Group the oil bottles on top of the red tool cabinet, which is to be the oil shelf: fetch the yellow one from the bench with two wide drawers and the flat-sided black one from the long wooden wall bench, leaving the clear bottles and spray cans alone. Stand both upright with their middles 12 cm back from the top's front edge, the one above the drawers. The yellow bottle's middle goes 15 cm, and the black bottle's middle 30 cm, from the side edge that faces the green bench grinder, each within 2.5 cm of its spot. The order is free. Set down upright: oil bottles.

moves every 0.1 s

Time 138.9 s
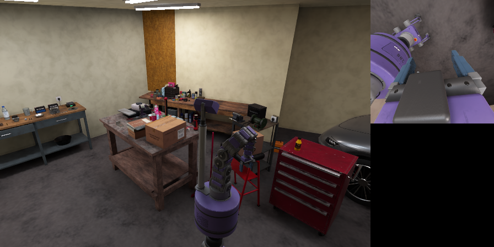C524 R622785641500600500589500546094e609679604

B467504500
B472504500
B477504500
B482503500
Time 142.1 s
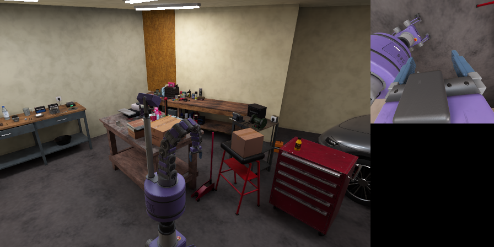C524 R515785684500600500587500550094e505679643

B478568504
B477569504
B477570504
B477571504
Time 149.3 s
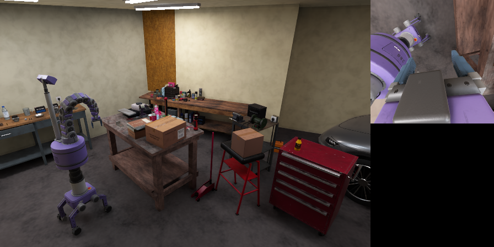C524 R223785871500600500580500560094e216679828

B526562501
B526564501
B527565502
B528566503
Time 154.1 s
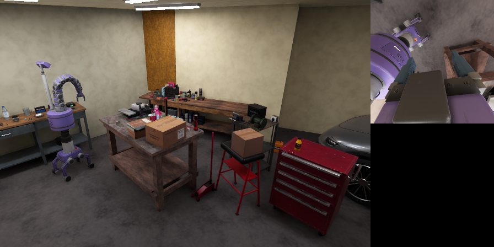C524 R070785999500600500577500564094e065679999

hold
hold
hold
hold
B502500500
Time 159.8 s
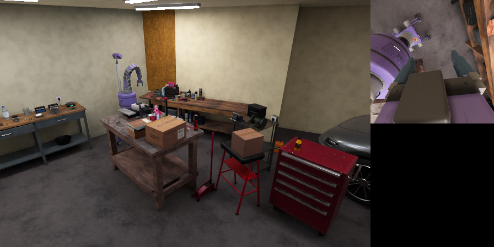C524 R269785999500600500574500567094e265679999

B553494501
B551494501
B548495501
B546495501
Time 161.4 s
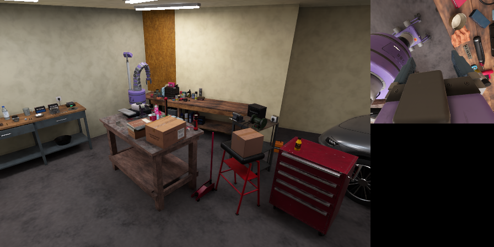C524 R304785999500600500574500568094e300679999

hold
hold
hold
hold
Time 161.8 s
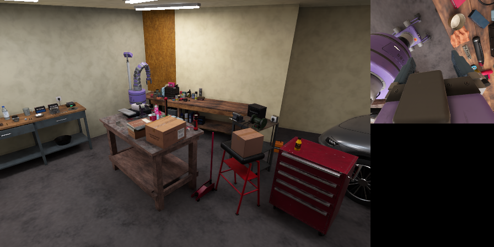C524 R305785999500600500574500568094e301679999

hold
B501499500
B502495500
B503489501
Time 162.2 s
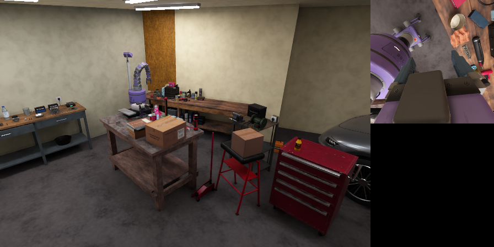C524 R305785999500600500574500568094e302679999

B505482502
B507476502
B509471503
B511466503
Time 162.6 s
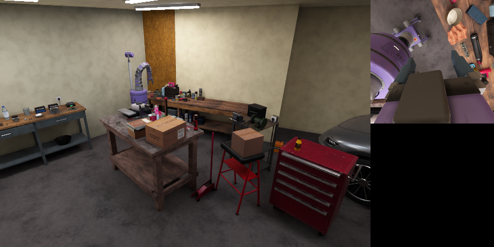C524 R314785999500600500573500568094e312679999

B513461504
B514456504
B516451504
B517447504
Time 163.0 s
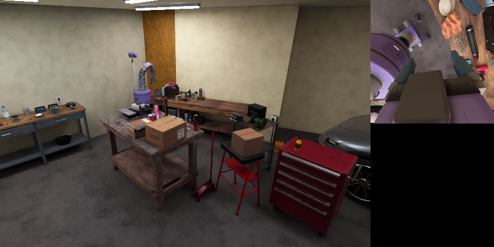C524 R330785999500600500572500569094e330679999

B518443505
B519440506
B520437506
B521434506
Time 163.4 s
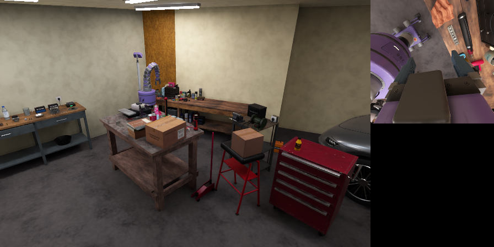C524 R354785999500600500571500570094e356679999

B522432506
B522431506
B522430506
B523429506
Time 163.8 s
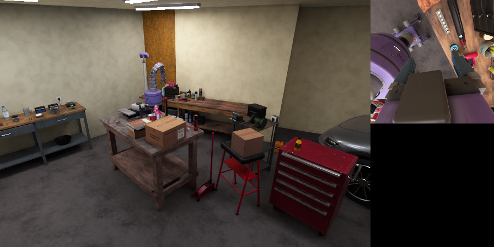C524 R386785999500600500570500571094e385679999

B523429507
B523430507
B522430506
B522432506
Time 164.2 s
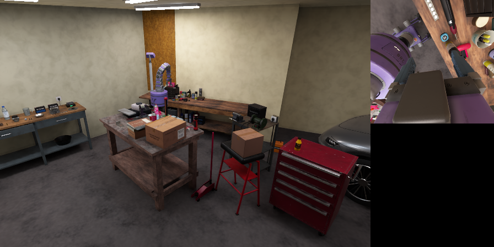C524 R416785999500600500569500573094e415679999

B521434506
B520436506
B519439505
B519442505
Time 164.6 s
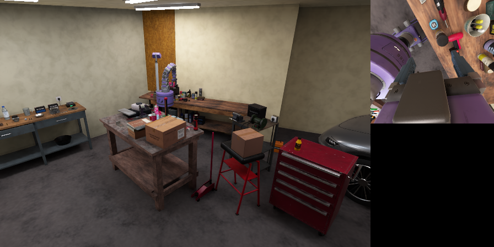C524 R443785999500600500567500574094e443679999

B517446505
B516451505
B514455504
B513460503
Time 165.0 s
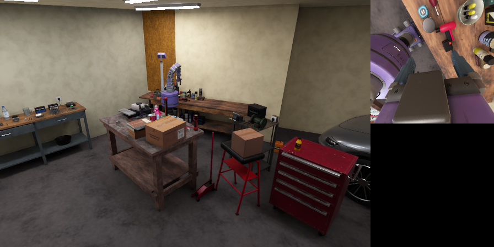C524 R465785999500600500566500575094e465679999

B511465503
B510470503
B508475502
B506481502
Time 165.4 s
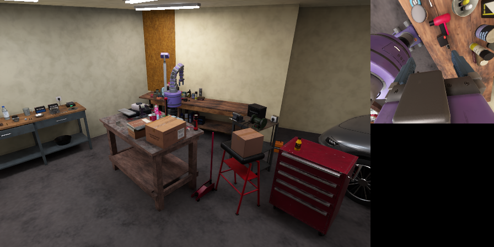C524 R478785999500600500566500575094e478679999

B503487501
B502494500
hold
hold
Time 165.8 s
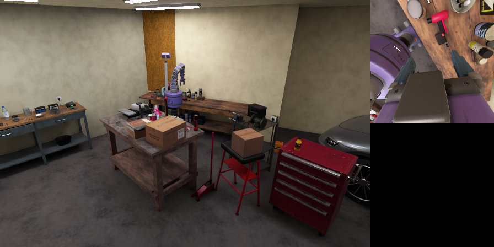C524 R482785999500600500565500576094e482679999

hold
hold
hold
R506503510500499500500
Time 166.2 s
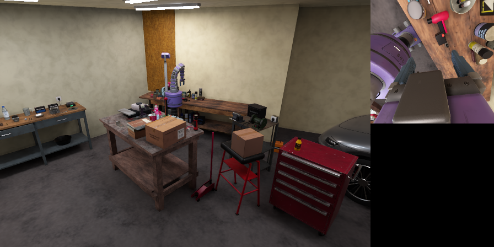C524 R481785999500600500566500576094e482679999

R511508523500497500497
R517514535500496500500
R520517540500495500500
R522517544501495500500
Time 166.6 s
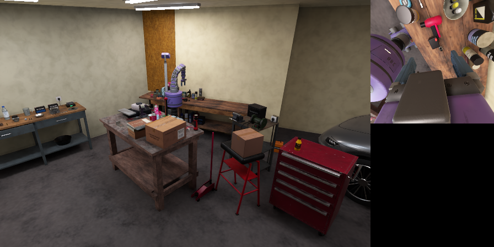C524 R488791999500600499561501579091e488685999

R522518545501494500497
R522518545501494499500
R522517546501494499497
R522518545501494499500
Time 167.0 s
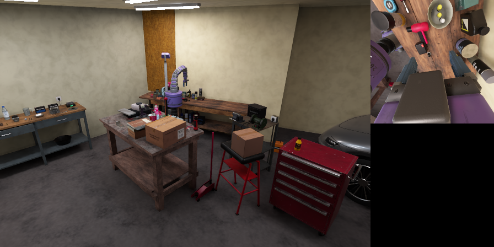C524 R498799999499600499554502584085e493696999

R522518545501493499500
R522519545502492499500
R521521544501492499500
R521522542
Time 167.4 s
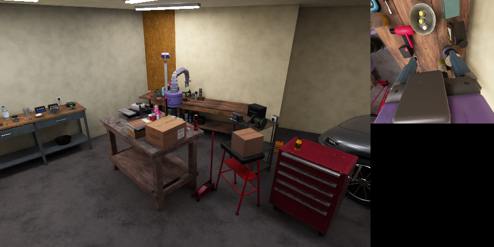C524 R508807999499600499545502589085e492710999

R521521541501498498497e493535545
R520522539e500534541
R520526538502500499500e506540538
R516526533e508541530
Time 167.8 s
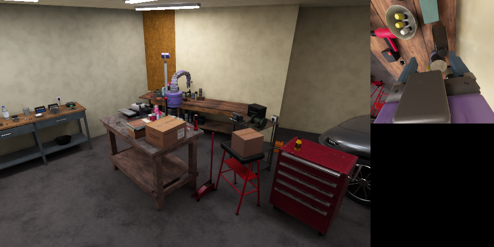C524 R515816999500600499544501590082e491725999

R512523526e507539523
R507515516
hold
hold
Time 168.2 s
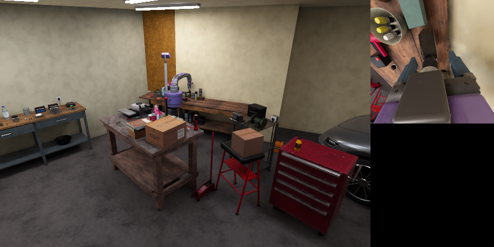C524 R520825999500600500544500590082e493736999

R499498498
hold
hold
R499508497
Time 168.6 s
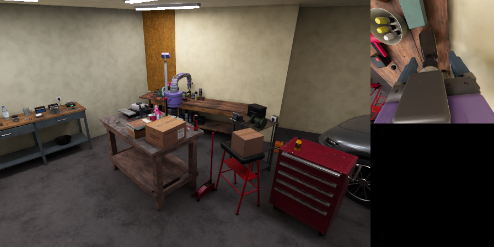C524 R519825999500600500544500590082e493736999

R497518495
R497528496
R498531497500499500496
R499530497
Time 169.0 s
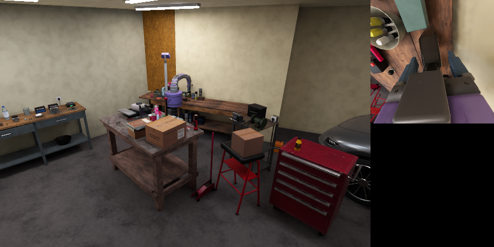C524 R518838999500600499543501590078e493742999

R500524498501500500492
R500516499
R500510499501500500492
R500505499500500500500
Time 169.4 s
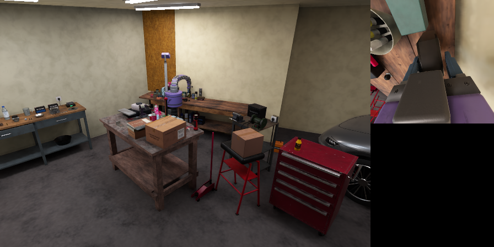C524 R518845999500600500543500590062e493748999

R500501499500500500492
hold
R500498498500500500492
hold
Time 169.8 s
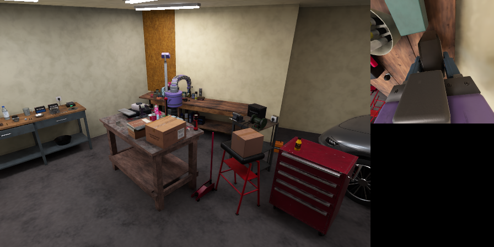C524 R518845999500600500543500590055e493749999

R500498498500500500492
hold
R500498499
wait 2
R500498499
hold
R499498500
hold
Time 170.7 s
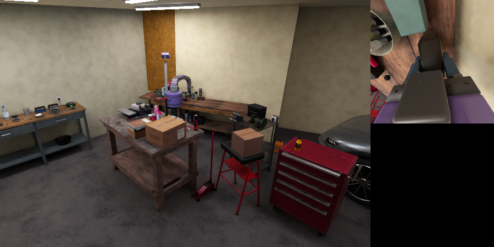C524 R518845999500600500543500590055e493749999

R500498499
hold
R501493499
R500485499
R500471498
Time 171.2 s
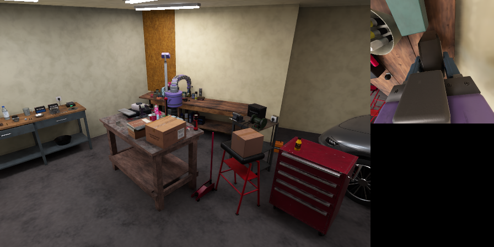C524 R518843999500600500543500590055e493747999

R500457498
R499448497500502500500
R499448497500506500500
R499449496500511500500
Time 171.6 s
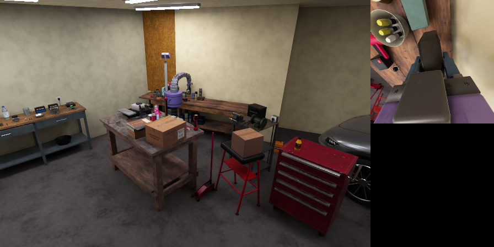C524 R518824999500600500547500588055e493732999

R498453494500515500500e493475493
R495455488501517500500
R489457478500517500500
R487463471500517500500
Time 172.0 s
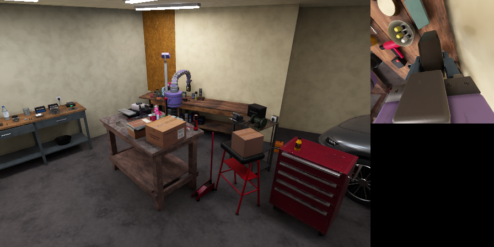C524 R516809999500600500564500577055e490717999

R488473474500518500500
R490483478500519501500
R490489478499519501500
R489490475499519500500
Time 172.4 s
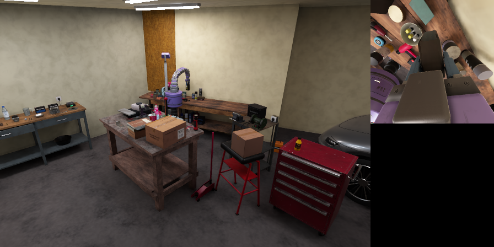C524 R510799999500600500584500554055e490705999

R487490472500519500500
R486489469500519500500
R485490466499519501500
R484489465500519501500
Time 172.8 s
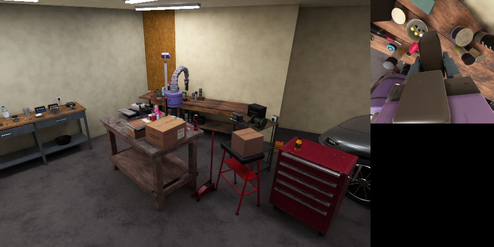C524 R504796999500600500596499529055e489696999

R482490463499519501500
R483489465499519500500
R483490465499519500500
R483489465500519500500
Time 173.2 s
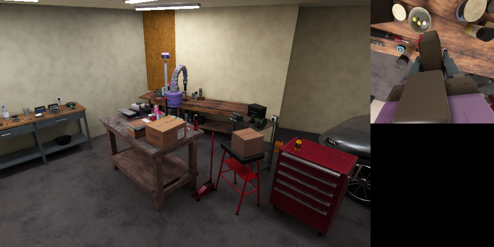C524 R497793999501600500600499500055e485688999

R482490464500519501500
R483489465500519501500
R483490465499519501500
R484490468499517500500
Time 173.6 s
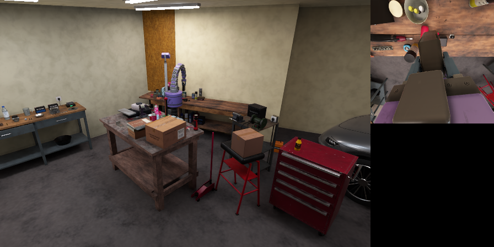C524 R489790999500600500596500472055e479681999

R487491473500514500500
R491493481500510500500
R496495491
R499497498500501501500
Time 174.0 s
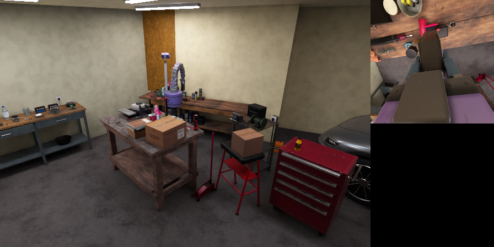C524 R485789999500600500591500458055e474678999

hold
R500497499500500500500
B500502500
B499505500
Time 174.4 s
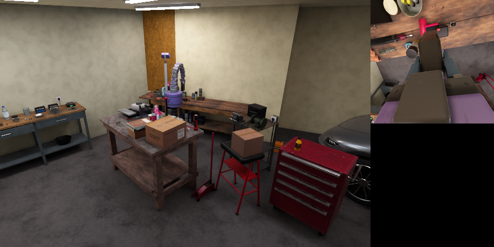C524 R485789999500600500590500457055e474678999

B497510499
B495516498
B493522498
B491527498
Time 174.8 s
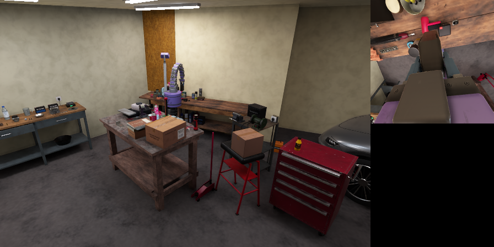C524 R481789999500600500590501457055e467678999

B489532498
B488537497
B486542496
B485546496
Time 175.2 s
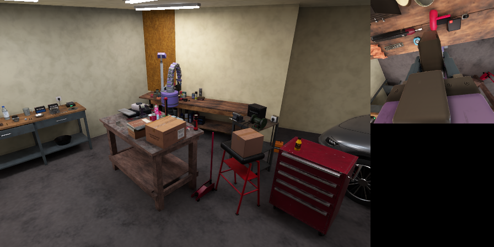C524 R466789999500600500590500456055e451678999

B484550496
B483554495
B481557495
B480560495
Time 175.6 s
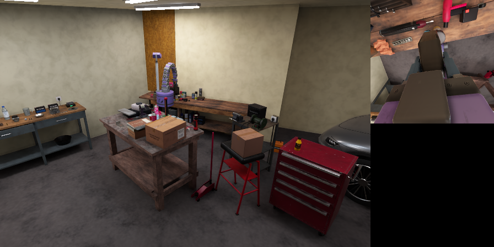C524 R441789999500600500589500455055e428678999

B479564495
B479566494
B478568494
B477570494
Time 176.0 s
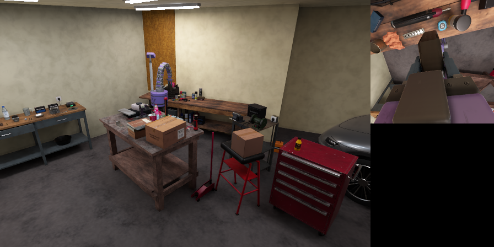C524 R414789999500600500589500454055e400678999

B477571494
B477571494
B477571494
B477571494
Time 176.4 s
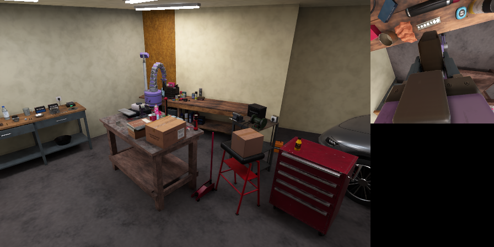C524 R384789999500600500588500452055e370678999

B477571494
B478569494
B478567494
B479565494
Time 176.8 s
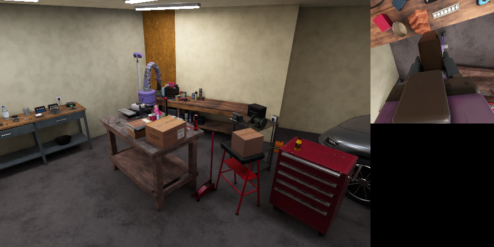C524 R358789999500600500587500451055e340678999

B479563495
B481560495
B482557495
B483554495
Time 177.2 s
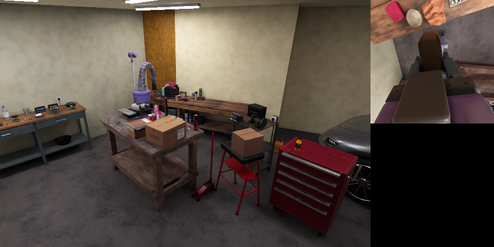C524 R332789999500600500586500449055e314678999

B484549496
B485545497
B487540497
B488536497
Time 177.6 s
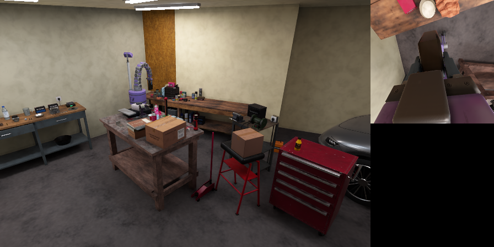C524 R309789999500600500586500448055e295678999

B490530497
B492525498
B494519498
B495514499
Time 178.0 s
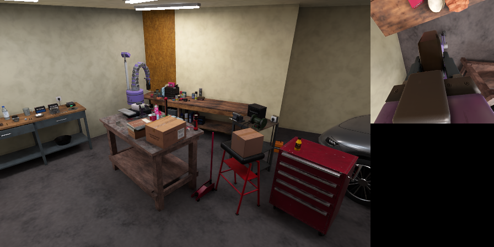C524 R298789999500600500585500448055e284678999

B497509499
hold
hold
hold
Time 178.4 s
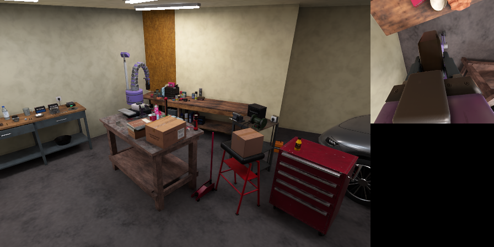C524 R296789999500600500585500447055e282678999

hold
R499497499
hold
hold
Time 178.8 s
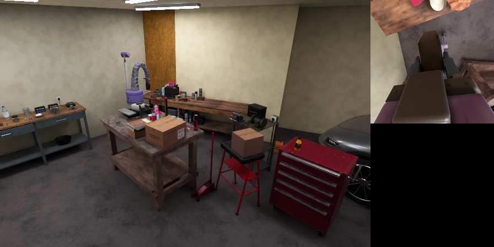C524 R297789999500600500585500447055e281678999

hold
hold
hold
B498500500
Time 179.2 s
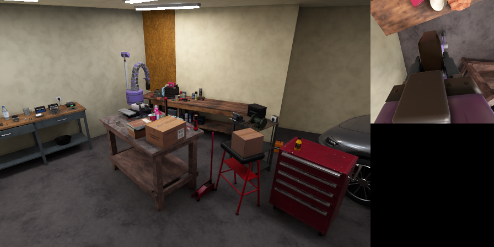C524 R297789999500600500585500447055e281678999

B495500500
B491500500
B487500500
B484500499
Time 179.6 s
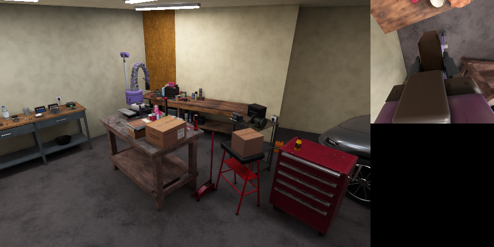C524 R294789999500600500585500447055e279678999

B481500499
B477501500
B473501500
B470501499
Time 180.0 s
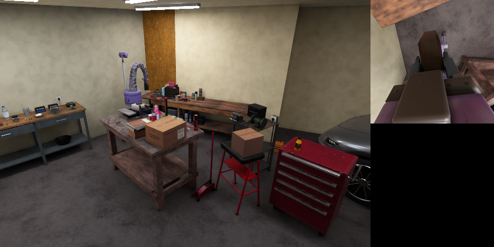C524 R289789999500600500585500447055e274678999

B467500499
B464500499
B461501499
B458501499
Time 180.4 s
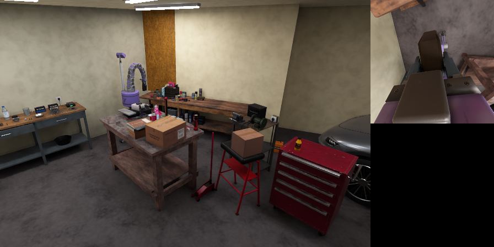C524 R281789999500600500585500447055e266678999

B455501499
B452501499
B449501499
B446501499
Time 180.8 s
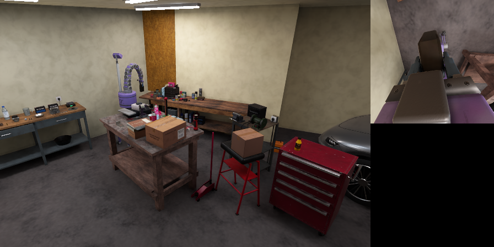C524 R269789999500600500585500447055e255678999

B444501499
B441501499
B439501499
B437501498
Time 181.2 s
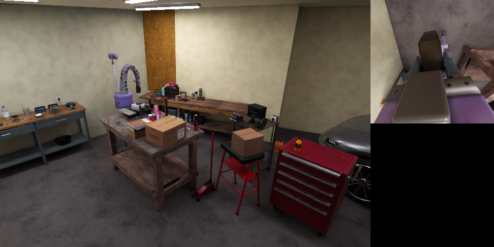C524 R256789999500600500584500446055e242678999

B435501498
B433502499
B432502499
B430501498
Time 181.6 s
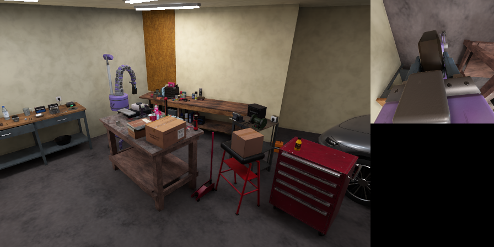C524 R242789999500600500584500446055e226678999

B428501498
B427501498
B426501499
B425502499
